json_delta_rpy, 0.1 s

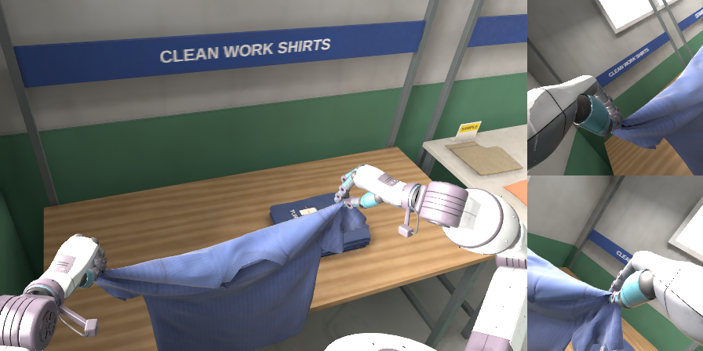R 577 -125 546, 49 21 -85, 78 34 53, 0, tips 20 52 154, 29 67 156, 6 63 154. L 571 471 500, 50 -21 -84, -77 34 -54, 0, tips 21 -49 154, 30 -63 155, 6 -63 155. Base. Camera -107 403 1262, 72 -32 -62, -34 -94 8

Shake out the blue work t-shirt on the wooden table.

{"right": {"position": {"x": 3.1, "y": 7.6, "z": -14.9}, "rotation": {"roll": -0.5, "pitch": 0.9, "yaw": -0.3}}, "left": {"position": {"x": 2.2, "y": 7.7, "z": -13.2}, "rotation": {"roll": 0.5, "pitch": 1.0, "yaw": 0.2}}}
